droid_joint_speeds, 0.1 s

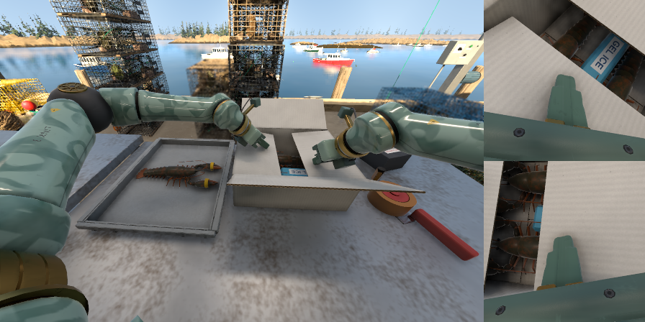R joints 124 12 -108 78 -101 53 13, 681 43 904, 44 40 -80, 68 -73 1, 0. L joints 125 52 -114 95 -97 40 -1, 693 223 897, 59 -41 -70, -58 -82 0, 0. Torso joints 162. Base. Head 31 38. Camera 226 44 1206, 68 40 -61, 51 -86 0

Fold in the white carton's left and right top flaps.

[0.03, -0.07, -0.01, 0.03, -0.07, -0.01, 0.14, 0.70, 0.00, 0.01, 0.00, 0.00, 0.00, 0.00, 0.00, 1.00, 0.000, 0.000, 0.000, 0.00, 0.00, 0.00]
